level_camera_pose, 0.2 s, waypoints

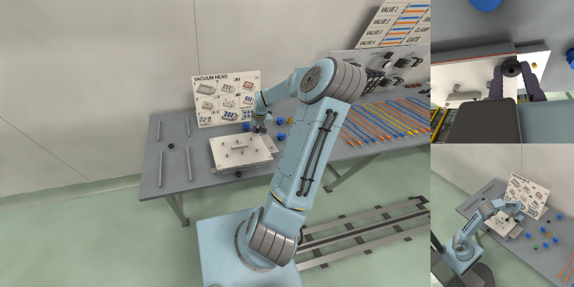R 218 544 578, 0 100 0, 96 0 28, 29. Base. Camera 625, 0 75 66, 100 0 0
R554636394500600500596500528029 B500500500

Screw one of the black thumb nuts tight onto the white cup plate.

R554637396499600500598501482021
